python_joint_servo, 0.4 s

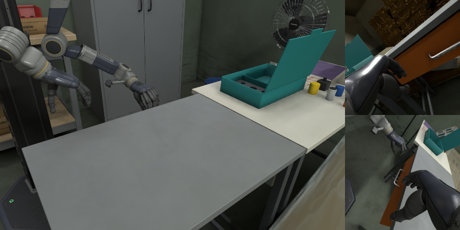R joints -13 10 -14 98 32 -85 -52, 358 41 893, 0 0 -100, 11 99 0, 84, tips 15 -2 125, 20 97 125, 4 96 125, -12 97 121, -27 95 107. L joints 37 -14 25 70 93 -59 -117, 335 375 750, 55 1 -83, -83 -1 -55, 23, tips 15 -29 125, 21 -65 126, 4 -70 126, -12 -65 121, -28 -67 109. Torso joints 669. Base. Camera 1084 -205 1262, -62 61 -49, 68 73 3
right.servo_j([-0.233, 0.175, -0.249, 1.705, 0.565, -1.484, -0.907])
right.gripper.move(0.084)
right.move_thumb(0.015, -0.002, 0.125)
right.move_index(0.020, 0.097, 0.125)
right.move_middle(0.004, 0.096, 0.125)
right.move_ring(-0.012, 0.097, 0.121)
right.move_little(-0.027, 0.095, 0.107)
left.servo_j([0.648, -0.248, 0.436, 1.229, 1.620, -1.024, -2.038])
left.gripper.move(0.023)
left.move_thumb(0.015, -0.029, 0.125)
left.move_index(0.021, -0.065, 0.126)
left.move_middle(0.004, -0.070, 0.126)
left.move_ring(-0.012, -0.065, 0.121)
left.move_little(-0.028, -0.067, 0.109)
torso.move(0.669)
base.move(0.000, 0.000, 0.000)

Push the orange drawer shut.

right.servo_j([-0.233, 0.176, -0.249, 1.704, 0.566, -1.484, -0.907])
right.move_index(0.021, 0.096, 0.125)
left.servo_j([0.646, -0.259, 0.449, 1.256, 1.598, -1.035, -2.014])
left.gripper.move(0.021)
left.move_index(0.021, -0.065, 0.125)
left.move_middle(0.004, -0.064, 0.126)
left.move_ring(-0.013, -0.065, 0.121)
left.move_little(-0.027, -0.067, 0.109)
